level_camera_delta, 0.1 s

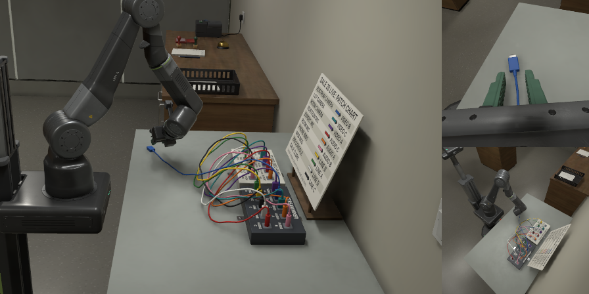R -181 742 1751, -39 62 68, 87 1 49, 29. Base. Camera 1664, 2 39 92, 100 -6 0

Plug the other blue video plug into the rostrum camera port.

R496506506500498500500 B500500500
